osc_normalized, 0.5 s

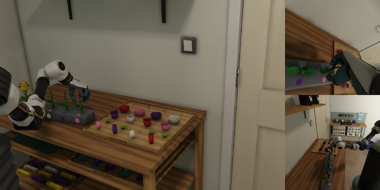R 630 -269 114, 0 0 -100, 65 -76 0, 31, tips 14 24 125, 24 70 125, 6 70 125, -10 41 63, -21 39 57. Base. Camera -790 -646 693, 93 4 -37, 2 -100 -5

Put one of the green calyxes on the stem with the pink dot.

[-0.030, -0.063, 0.400, 0.001, -0.001, 0.007, 0.36, 0.000, 0.000, 0.000, 0.000, 0.000, 0.000, 0.000, 0.000, 0.000, 0.000, -0.001, 0.016, -0.003, 0.000, 0.008, 0.000, 0.000, 0.000]
